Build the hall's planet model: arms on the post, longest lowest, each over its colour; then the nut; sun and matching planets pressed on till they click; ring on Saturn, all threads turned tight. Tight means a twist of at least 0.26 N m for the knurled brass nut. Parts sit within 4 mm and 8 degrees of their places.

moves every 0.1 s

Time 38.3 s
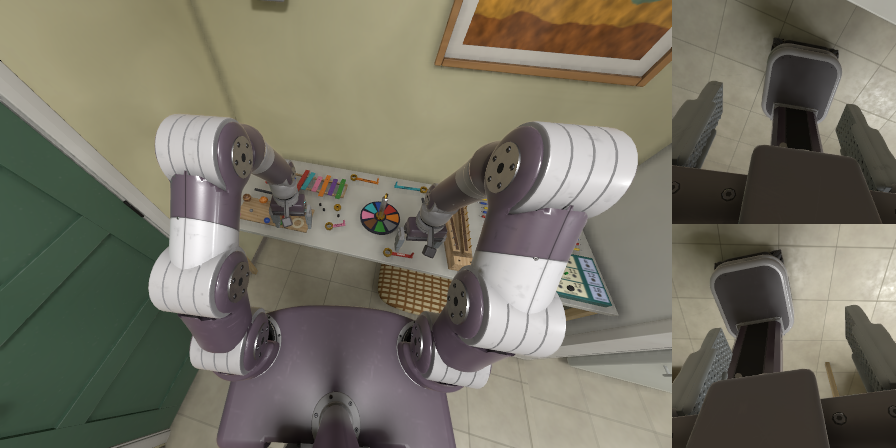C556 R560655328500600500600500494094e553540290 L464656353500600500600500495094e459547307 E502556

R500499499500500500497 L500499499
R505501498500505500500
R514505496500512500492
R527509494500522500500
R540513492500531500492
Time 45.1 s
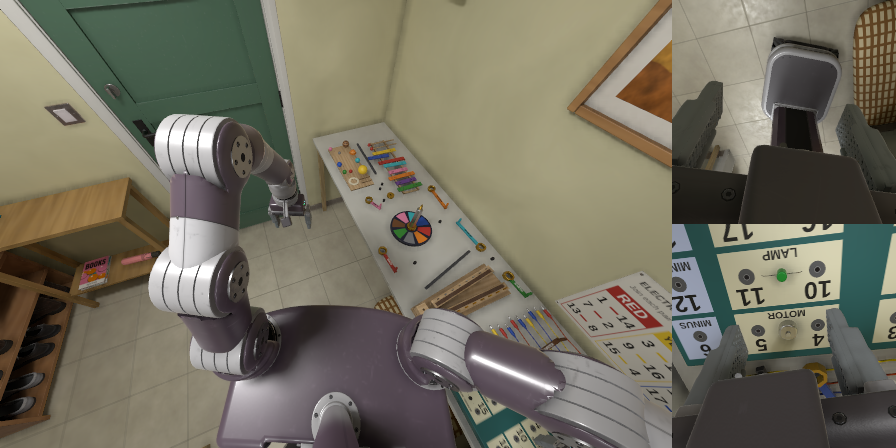C556 R638708203500600500459500591066e609590221 L463656353500600500600500495094e457547308 E502556

B496491511
B497495507
B491492514
B480484530
B469474546
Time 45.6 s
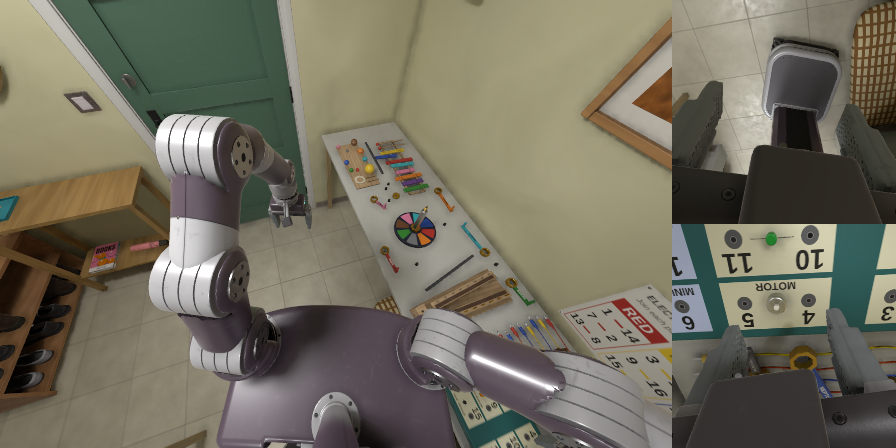C556 R640707202501600500459500591066e612590218 L465657352500600499600500495094e460547305 E502556

B461467558
B457462565
B456461568
B458463565
B463467558
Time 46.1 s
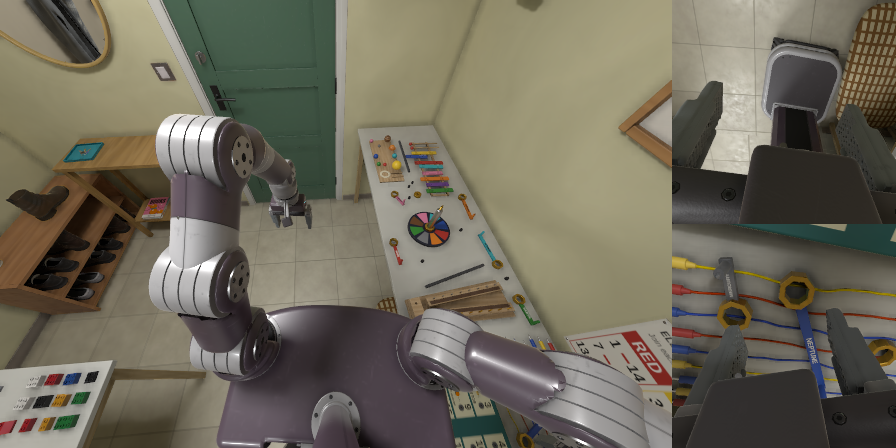C556 R639708204500600501459499591066e610590221 L464656354500600500600500495094e458547309 E502556

B471474546
B480483531
B491493514
hold
hold
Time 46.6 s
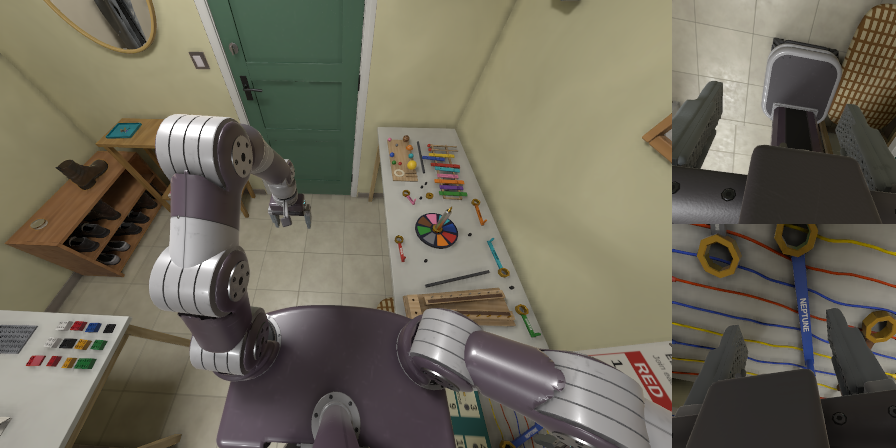C556 R638708204500600501459500591066e609589222 L463656354500600500600500495094e457547309 E502556

hold
hold
hold
hold
hold
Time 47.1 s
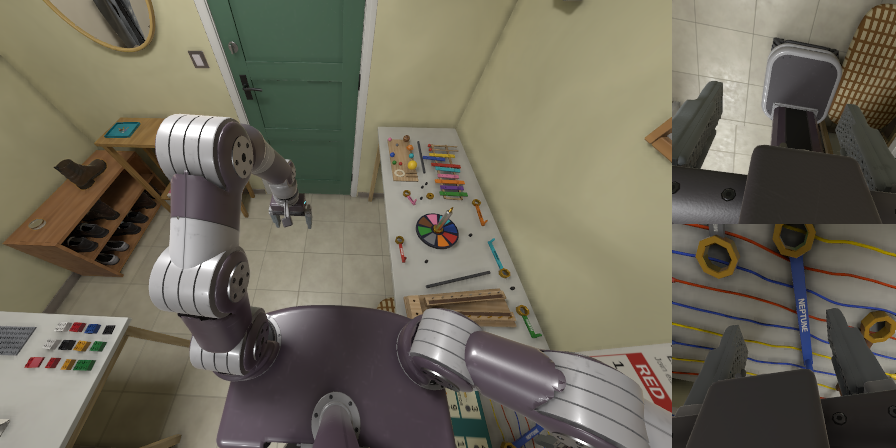C556 R639708203500600501459500591066e610590221 L464656353500600500600500495094e458547308 E502556

hold
hold
E499500
E487500
E463501
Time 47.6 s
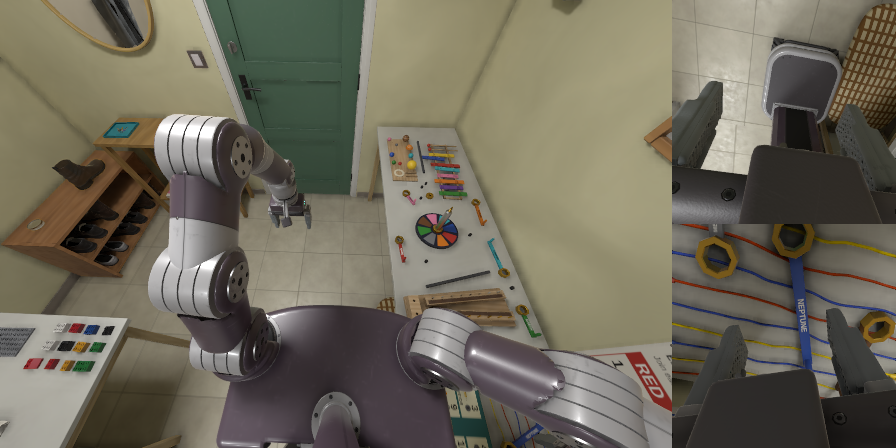C556 R639708205500600500458500591066e611590221 L463656353500600500600500497094e457547307 E502556

E431502
E400503
E373503
E354504
E345504
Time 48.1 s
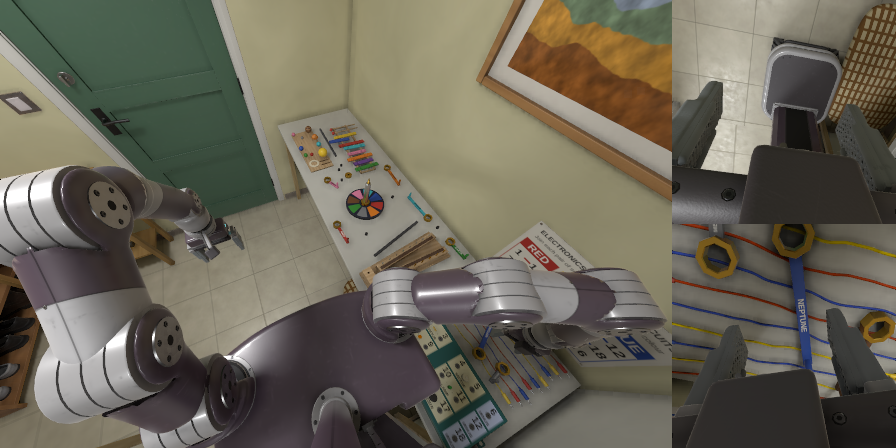C557 R633708279500600500418500557066e600590279 L406656318500600500588500547094e424547276 E471557

E347504
E360504
E381503
E411502
E446501
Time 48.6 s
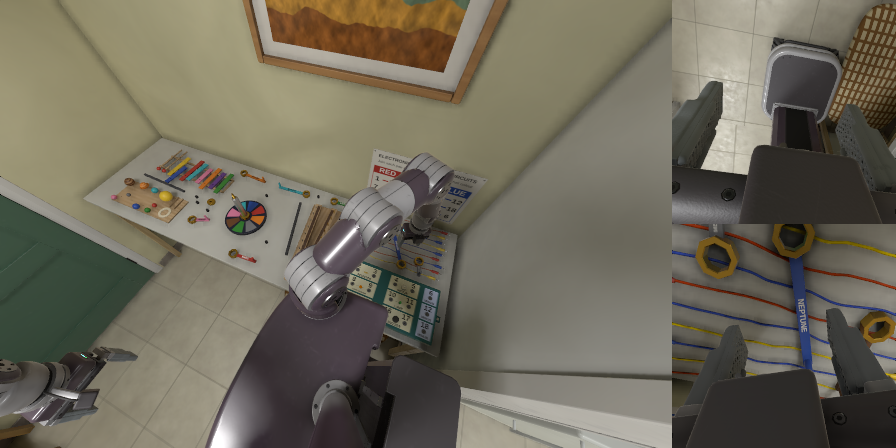C558 R568707356500600500401500489066e543589335 L372656236500600500535500594094e413547216 E430558

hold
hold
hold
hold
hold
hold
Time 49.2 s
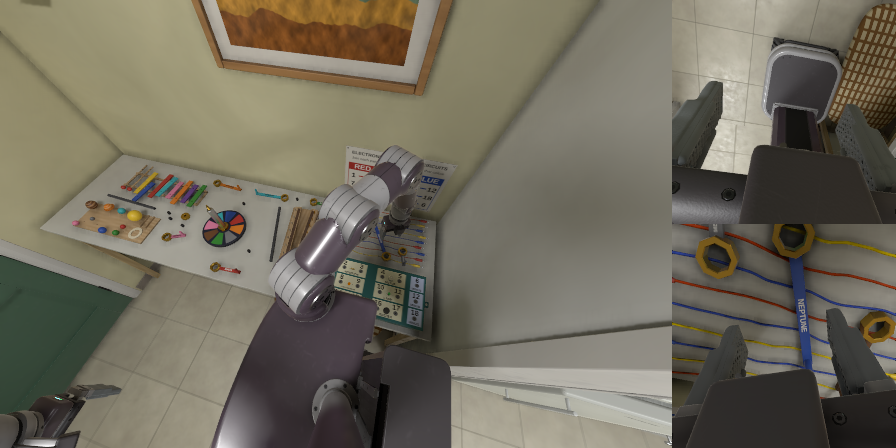C558 R556707362500600500402500480066e534589338 L372655224500600500526500596094e415547209 E425558

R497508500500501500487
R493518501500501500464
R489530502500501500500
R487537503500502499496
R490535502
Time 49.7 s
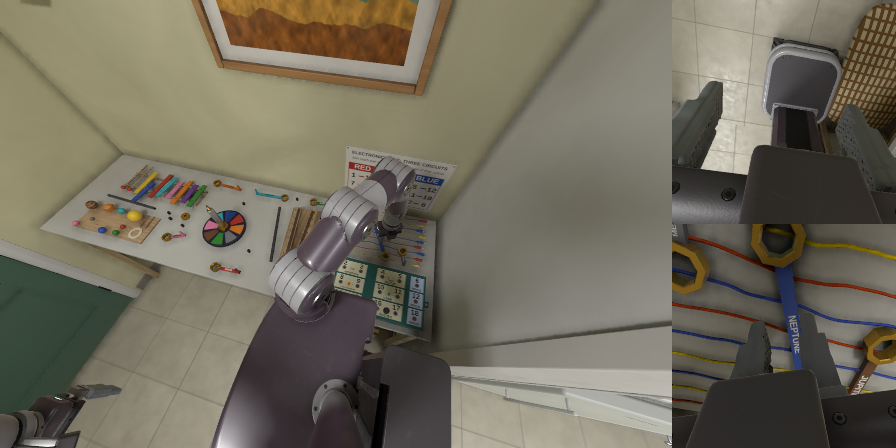C558 R553719363500600500402500482026e533599342 L372655224500600500526500596094e415547209 E425558

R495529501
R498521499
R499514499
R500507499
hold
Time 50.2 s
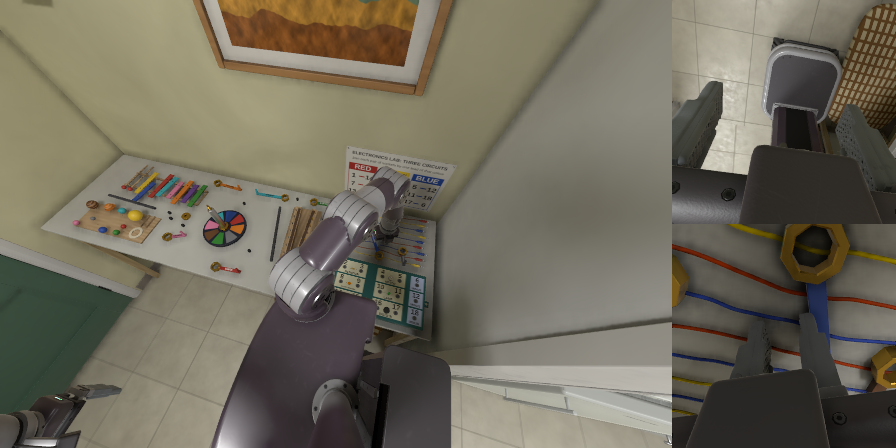C558 R552728365500600500402500482026e533608344 L372656225500600500526500597094e415547210 E425558

hold
hold
R500500499
R499492499
R496484500
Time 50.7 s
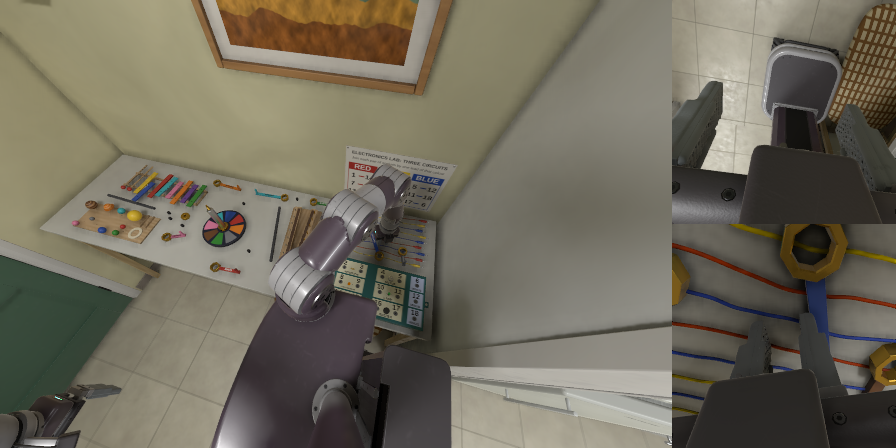C558 R551726364500600500402500482026e532607342 L372655224500600500526500596094e415546208 E425558

R491482500
R484490500
R480500501
R486510501
R495515501
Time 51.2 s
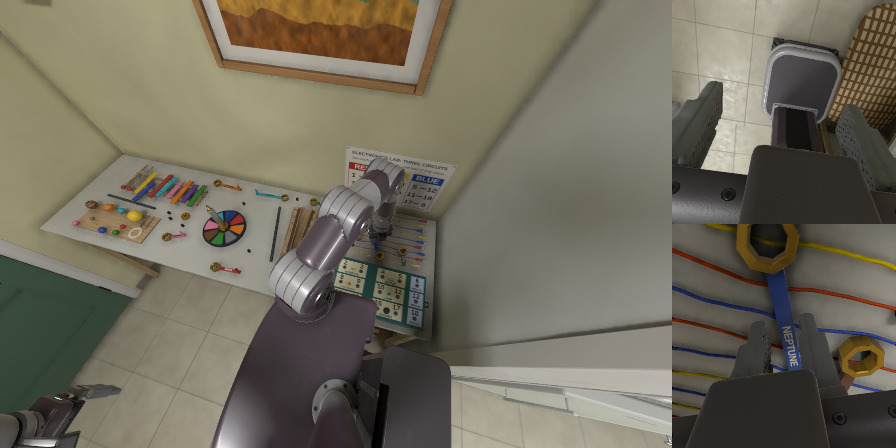C558 R544726365500600500402500482026e529603345 L372656224500600500526500597094e415546209 E425558

R499515500
R500511499
R500505499
R499501499
hold
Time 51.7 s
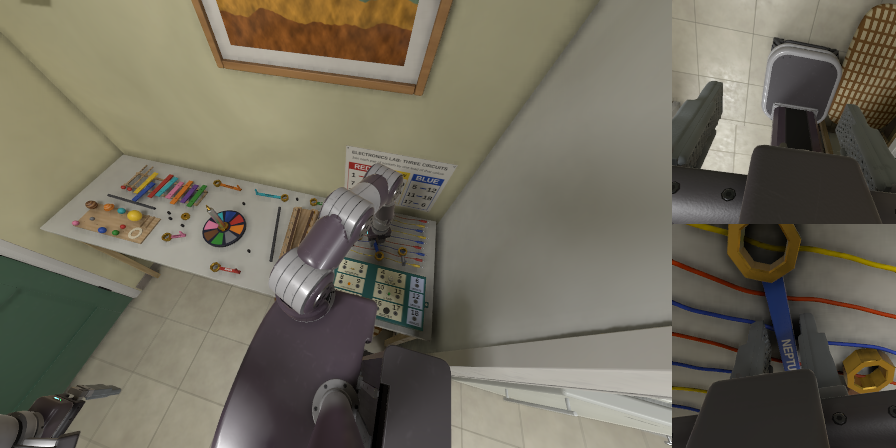C558 R544730365500600500402500482026e529608345 L372655224500600500526500597094e415547209 E425558

hold
R500499499500500500474
hold
hold
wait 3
R500497499
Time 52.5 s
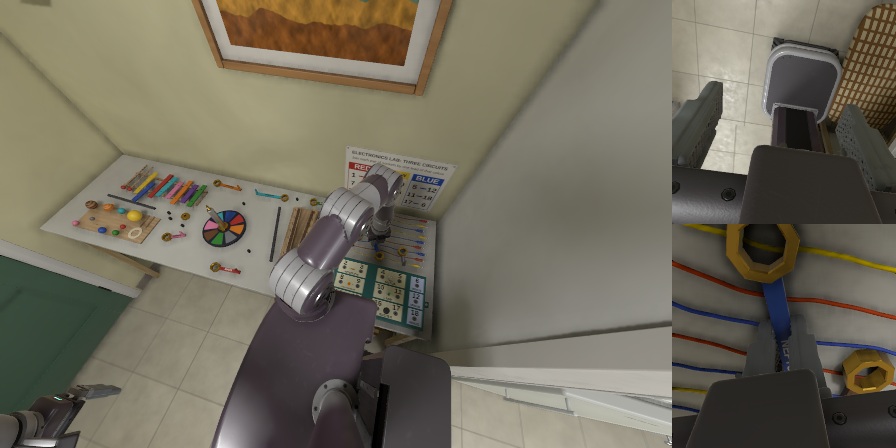C558 R544730365500600500402500482013e529608345 L372655224500600500526500596094e415546209 E425558

R500489499
R500478499
R501466500500501500500
R502456499500503500500
R505448497499506501500
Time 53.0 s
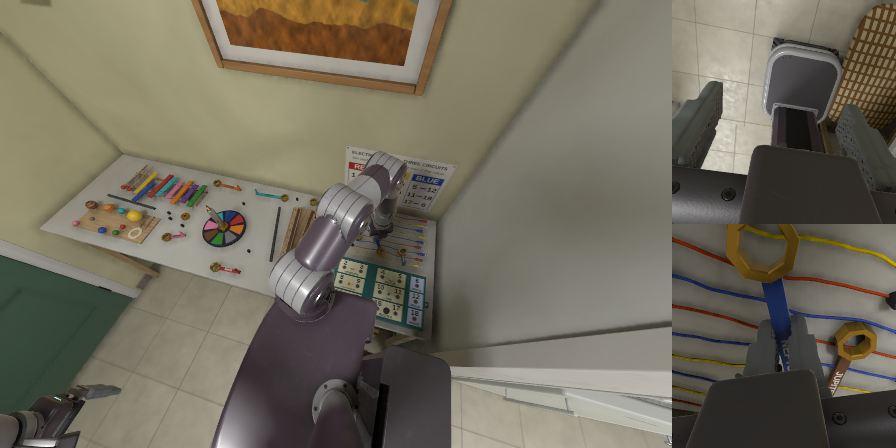C558 R544717364501600501401501484013e528595344 L372655224500600500526500596094e415547208 E425558

R508444496499509501500
R511440495499512500500
R512438494500513500500
R511442495500513501500
R510449495499511501500
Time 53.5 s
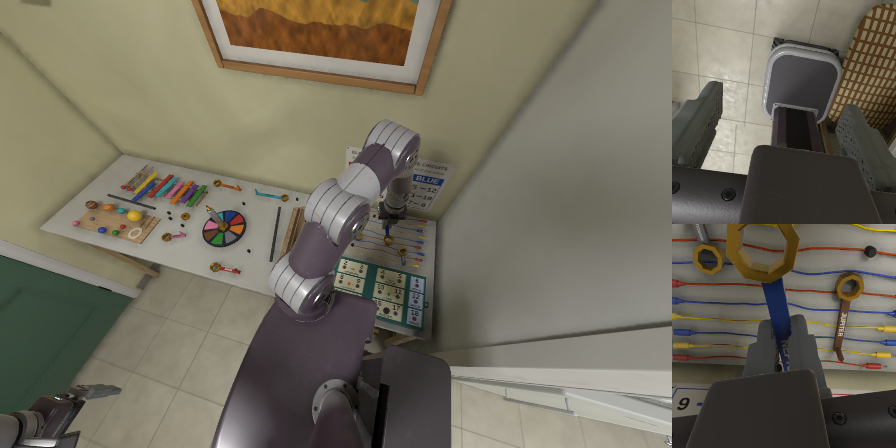C558 R550686362500600501400500505013e525570334 L372656224500600500526500596094e415547209 E425558

R508462496499508500500
R505475497499506500500
R502488498
hold
hold
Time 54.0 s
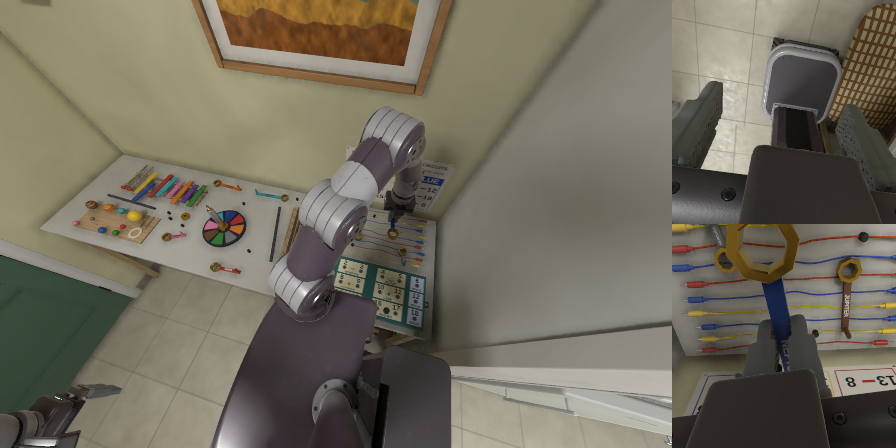C558 R552675361500600500401500514013e523563330 L372655224500600500526500596094e415546209 E425558

hold
R500498499
hold
B501500500
B506501500
B513502500
B520503500
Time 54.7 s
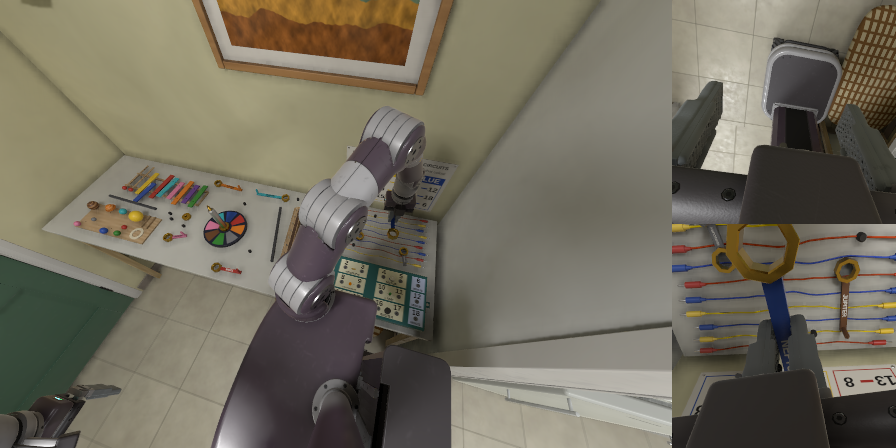C558 R551675362500600500401500514013e522563330 L371655224499600500526500597094e413546209 E425558

B526503500
B532504500
B538505499
B544507499
B549507500
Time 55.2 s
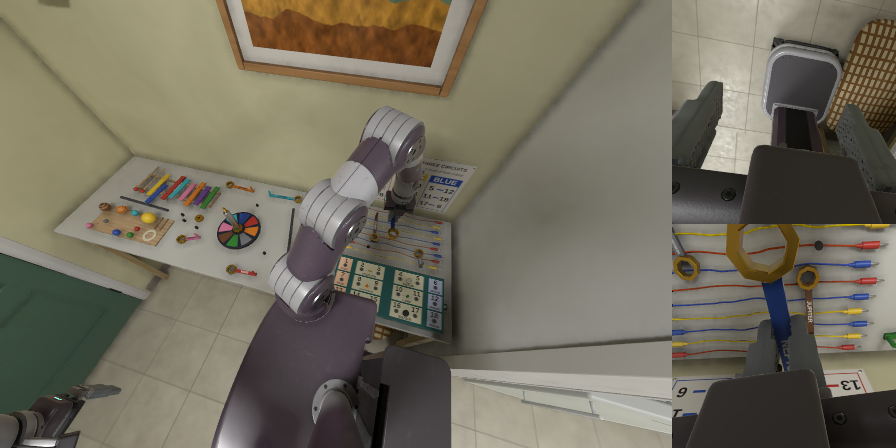C558 R552675361500600500401500514013e522563330 L372655224500600500526500596094e414547209 E425558

B553508500
B558508499
B562509499
B566509500
B568509500
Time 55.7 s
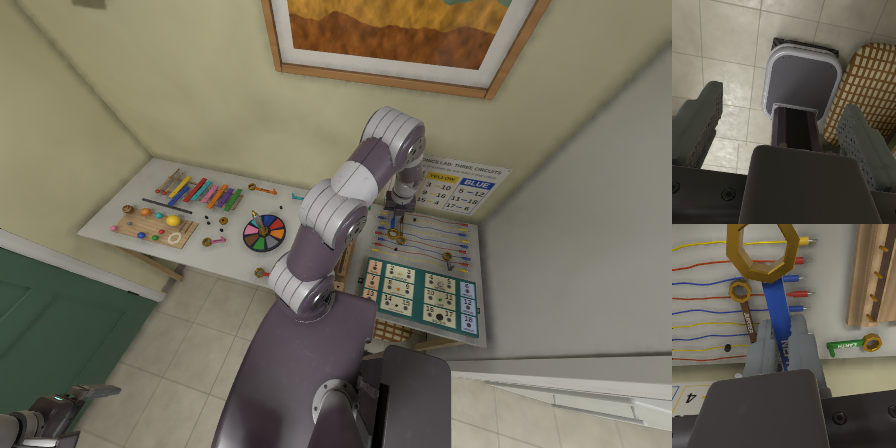C558 R552675361500600500401500514013e519563331 L372655224500600500526500597094e411547209 E425558

B570509499
B571510499
B572511499
B572511500
B572510500
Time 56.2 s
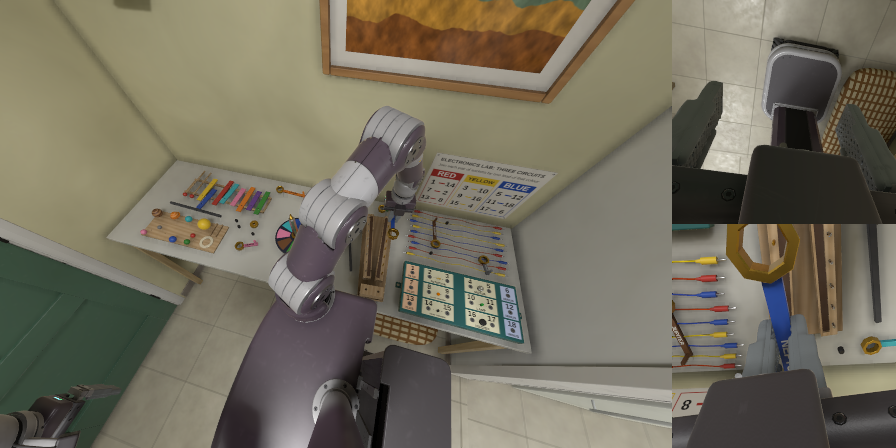C558 R552675361500600500401500514013e519563330 L372655224500600500526500596094e411546209 E425558

B572510500
B570510499
B567509499
B565509499
B561509500
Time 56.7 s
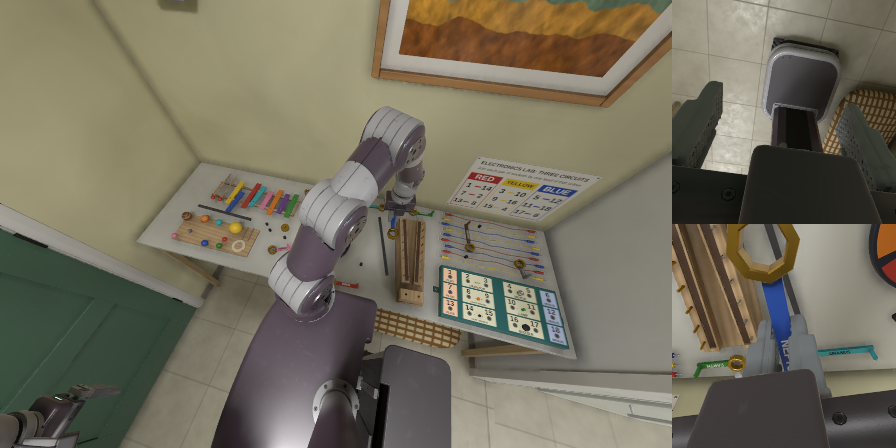C558 R552675361500600500401500514013e524563330 L372656224500600500526500596094e415547209 E425558

B557508500
B553507500
B548506499
B543506499
B537505500
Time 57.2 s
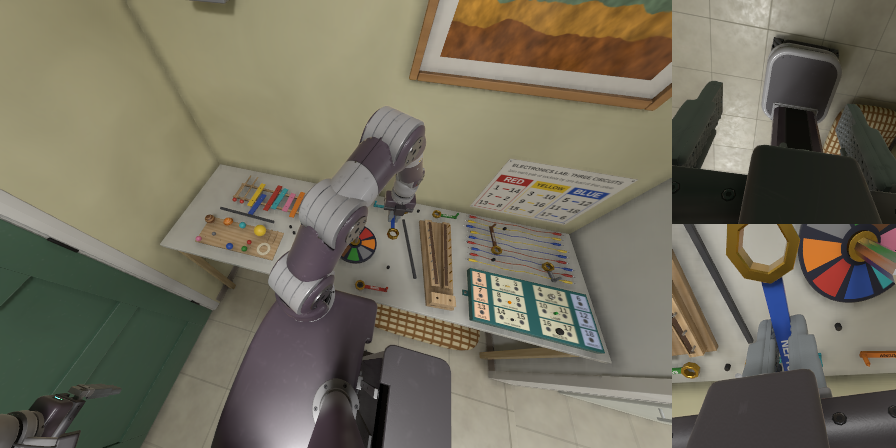C558 R553675361500600500401500514012e524563330 L372656224500600500526500596094e416547209 E425558

B531505500
B524504500
B518503500
B512501500
hold
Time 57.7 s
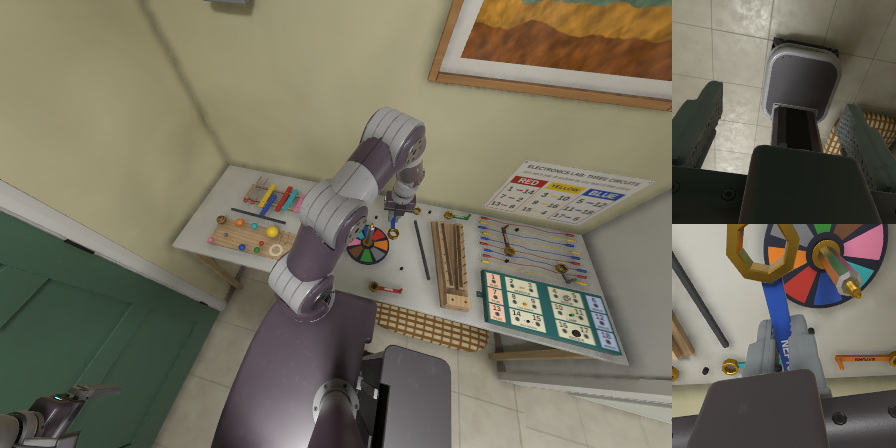C558 R553675362500600500401500514012e524563330 L372656224500600500526500597094e416546209 E425558

hold
hold
hold
hold
hold
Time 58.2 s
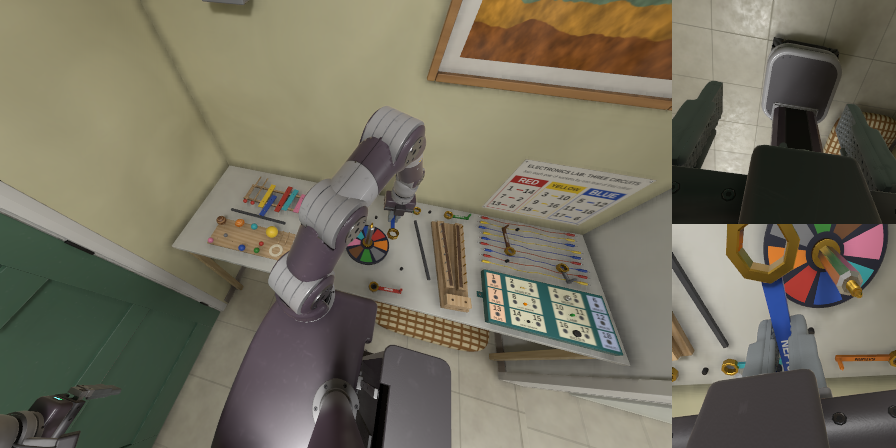C558 R552675361500600500401500514012e523563330 L372655224500600500526500597094e414547209 E425558

hold
hold
R500499499
hold
R499498500
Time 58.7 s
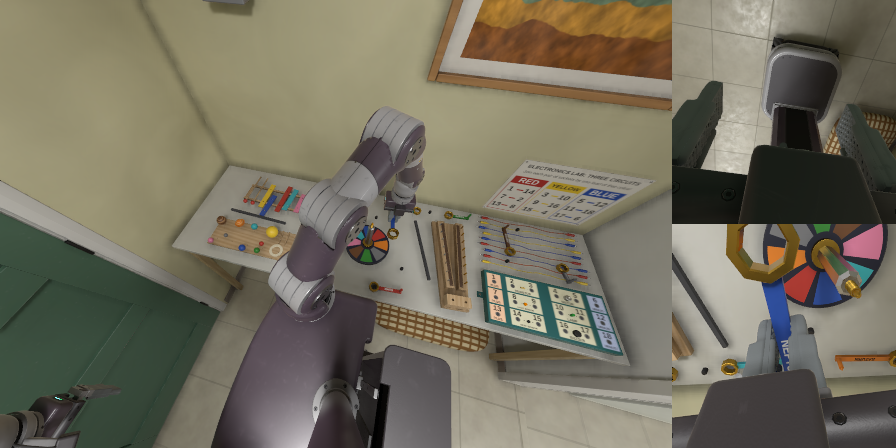C558 R552675361500600500401500514012e523563330 L372655224500600500526500596094e415547209 E425558

R494499505
R488501513
R479503524
R473504532500501500500
R472506532
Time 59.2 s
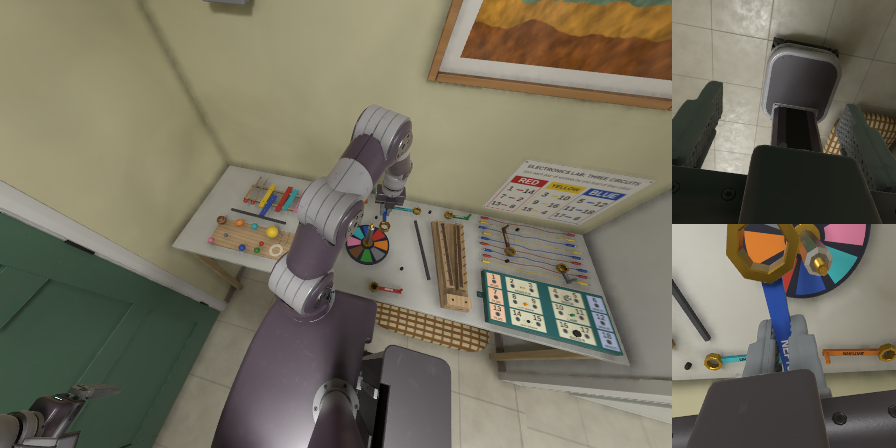C558 R546676370500600500401500515012e519566337 L372655224500600500526500597094e415547209 E425558

R476509527
R485516516500500501500
R494524506
R499524500500500500500
R500519499
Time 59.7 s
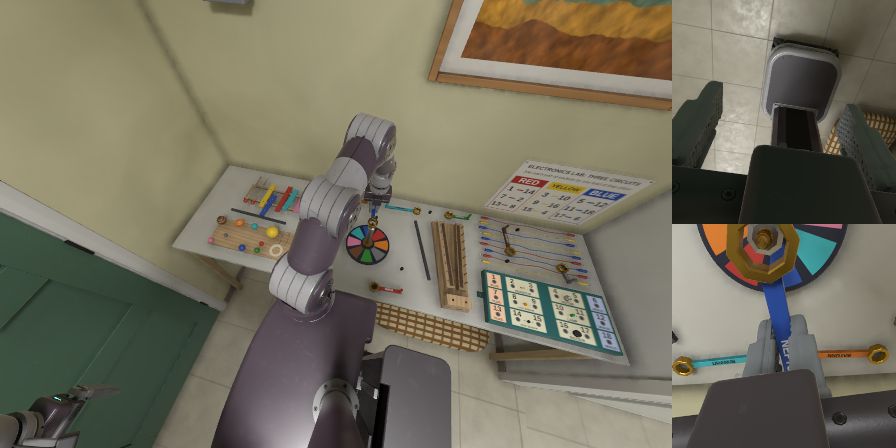C558 R538687379500600499401500515012e517574344 L372655224500600500526500596094e415547209 E425558

R500515499
R499514498
R500517498
R500524499
R500529499
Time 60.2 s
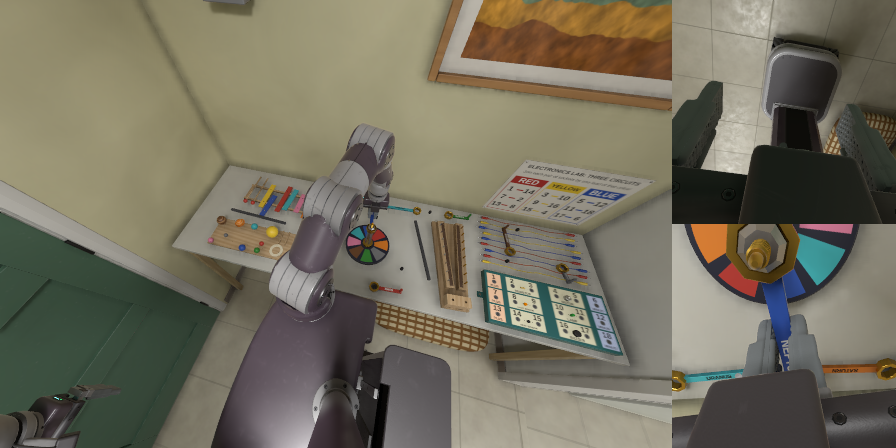C558 R538698380500600499401500515012e518583347 L372656224500600500526500596094e415547209 E425558

R500532499
R499534499
R499534499
R500531499
R500528499
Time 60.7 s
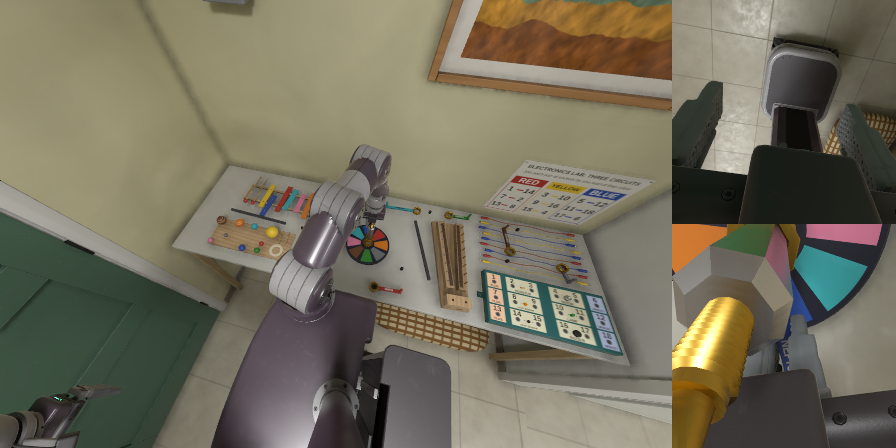C558 R538716379500600499401500515012e520599350 L372655224500600500526500596094e415546209 E425558

R499520499
R499512499
R499505499
hold
hold
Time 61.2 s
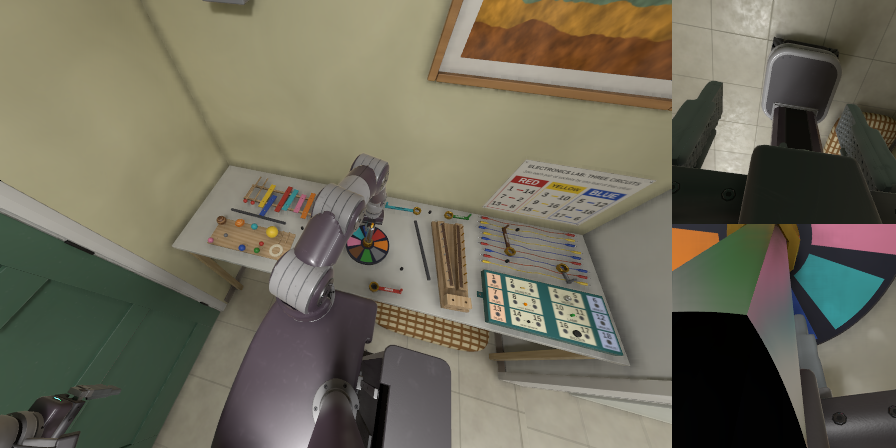C558 R538723379500600499401500515012e520605351 L372655224500600500526500596094e415547209 E425558

R500498499500501500513
hold
hold
R500491499
R500482499
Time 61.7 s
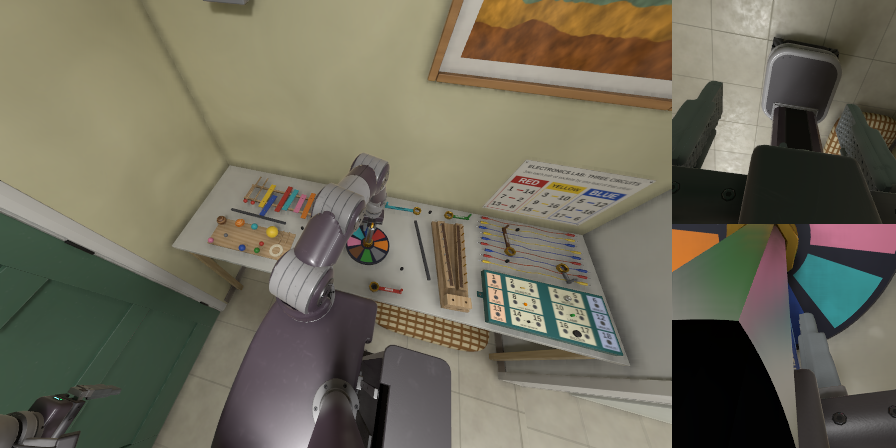C558 R538722379500600499401500516025e521604351 L372656224500600500526500596094e415547208 E425558

R500470499
R500460500500498500506
R502461504500488499500
R505470509499476498508
R509484514498466498500
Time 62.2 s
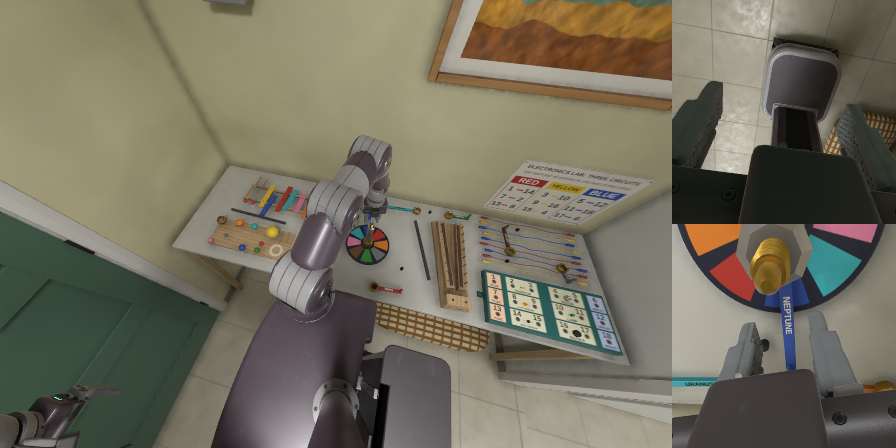C558 R539705382502600500400502498040e519589349 L372656224500600500526500597094e415547209 E425558

R510495517498461497509
R510501518498459497500
R510501518497458497508
R510500517497458497500
R510500516496459496507
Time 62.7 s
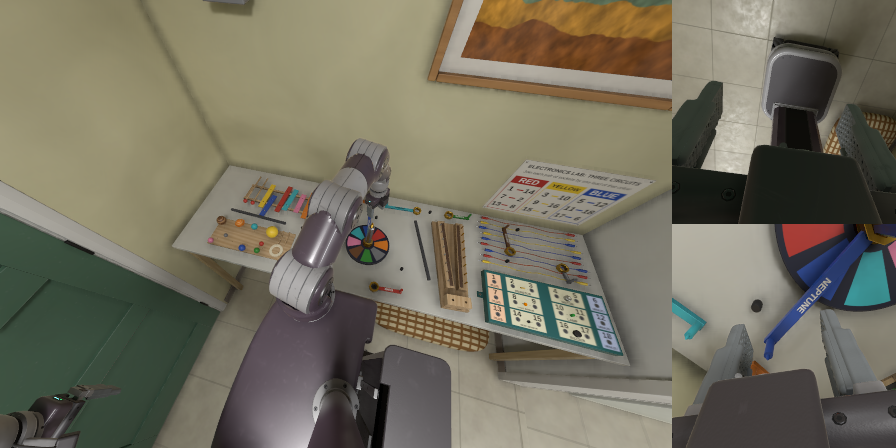C558 R544704391508600498430504429057e518595352 L372655224500600500526500596094e415546208 E425558

R510501515496462497500
R509500514496466498500
R506500511497475498500
R503500507499484498500
R502499503500492499500
